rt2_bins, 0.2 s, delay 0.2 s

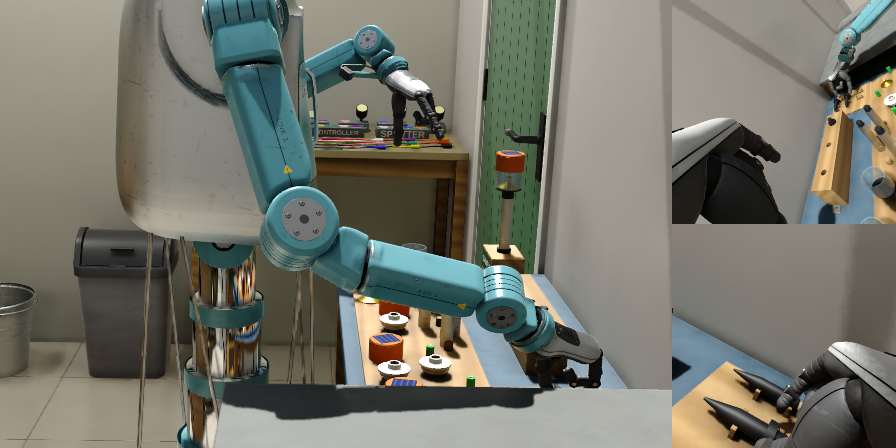R 513 -307 806, 11 34 -93, 99 0 12, 20, tips 15 23 124, 15 72 125, 7 43 74. L 344 293 1063, 17 -20 -97, -60 75 -26, 72, tips 15 12 123, 15 -105 124, 6 -44 74. Base. Camera 134 -1652 1404, 3 97 -26, 100 -2 3

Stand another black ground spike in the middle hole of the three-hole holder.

0 128 128 126 128 128 128 224 128 130 128 128 126 128 128 128 128 128 128 128 128 128 128 64 128 128 128 128 128 128 128 128 128 128 128 128
